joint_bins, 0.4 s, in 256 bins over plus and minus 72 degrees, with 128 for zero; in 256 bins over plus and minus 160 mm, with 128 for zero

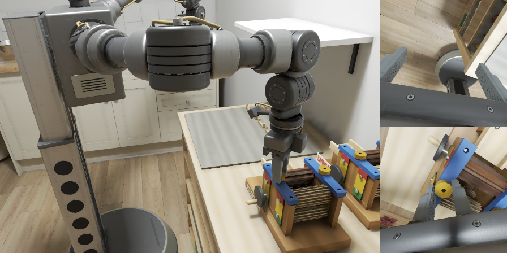R joints 115 75 -120 92 -84 6 162, 423 -597 159, 0 0 -100, 83 55 -1, 26. L joints 118 34 -125 97 -69 21 149, 551 310 220, 0 0 -100, 0 -100 0, 110. Torso joints 742. Base. Camera 67 -1049 575, 27 85 -46, 95 -32 -5

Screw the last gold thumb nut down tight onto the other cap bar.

128 128 128 128 128 128 128 95 128 128 128 128 128 128 128 255 128 128 128 128
